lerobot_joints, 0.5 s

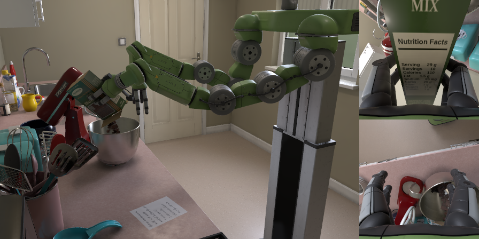R joints 16 15 89 11 109 155 15, 548 -348 213, -4 -7 -100, 16 98 -8, 126, tips 18 -74 147, 18 74 147, -18 74 147, -18 -74 147. L joints -24 60 2 54 54 -71 -72, 757 -239 316, 49 -75 -44, 58 66 -48, 40, tips 19 29 147, 18 -27 146, -18 -26 146, -18 30 147. Torso joints 780. Camera 948 1015 619, -38 -87 -32, -91 40 0
{"right_j1.pos": 15.5, "right_j2.pos": 15.3, "right_j3.pos": 88.9, "right_j4.pos": 10.7, "right_j5.pos": 108.6, "right_j6.pos": 155.4, "right_j7.pos": 15.1, "right_grip.pos": 100, "right_thumb_x.pos": 18.4, "right_thumb_y.pos": -73.8, "right_thumb_z.pos": 146.7, "right_index_x.pos": 18.4, "right_index_y.pos": 73.7, "right_index_z.pos": 146.7, "right_middle_x.pos": -18.4, "right_middle_y.pos": 73.7, "right_middle_z.pos": 146.7, "right_ring_x.pos": -18.4, "right_ring_y.pos": -73.7, "right_ring_z.pos": 146.7, "left_j1.pos": -24.1, "left_j2.pos": 60.3, "left_j3.pos": 2.0, "left_j4.pos": 53.6, "left_j5.pos": 53.6, "left_j6.pos": -71.1, "left_j7.pos": -72.1, "left_grip.pos": 32, "left_thumb_x.pos": 18.5, "left_thumb_y.pos": 29.3, "left_thumb_z.pos": 146.5, "left_index_x.pos": 18.4, "left_index_y.pos": -26.6, "left_index_z.pos": 146.1, "left_middle_x.pos": -18.4, "left_middle_y.pos": -26.2, "left_middle_z.pos": 146.4, "left_ring_x.pos": -18.4, "left_ring_y.pos": 29.8, "left_ring_z.pos": 146.6, "t1.pos": 779.8}

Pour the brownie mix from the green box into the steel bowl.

{"right_j1.pos": 15.5, "right_j2.pos": 15.3, "right_j3.pos": 88.8, "right_j4.pos": 10.7, "right_j5.pos": 108.6, "right_j6.pos": 155.4, "right_j7.pos": 15.1, "right_grip.pos": 100, "right_thumb_x.pos": 18.4, "right_thumb_y.pos": -73.8, "right_thumb_z.pos": 146.7, "right_index_x.pos": 18.4, "right_index_y.pos": 73.6, "right_index_z.pos": 146.7, "right_middle_x.pos": -18.4, "right_middle_y.pos": 73.6, "right_middle_z.pos": 146.7, "right_ring_x.pos": -18.4, "right_ring_y.pos": -73.6, "right_ring_z.pos": 146.7, "left_j1.pos": -26.6, "left_j2.pos": 56.6, "left_j3.pos": 4.0, "left_j4.pos": 59.6, "left_j5.pos": 53.0, "left_j6.pos": -74.3, "left_j7.pos": -83.8, "left_grip.pos": 20, "left_thumb_x.pos": 18.4, "left_thumb_y.pos": 16.3, "left_thumb_z.pos": 143.3, "left_index_x.pos": 18.4, "left_index_y.pos": -10.1, "left_index_z.pos": 141.1, "left_middle_x.pos": -18.4, "left_middle_y.pos": -10.1, "left_middle_z.pos": 141.5, "left_ring_x.pos": -18.4, "left_ring_y.pos": 13.6, "left_ring_z.pos": 142.3, "t1.pos": 779.8}
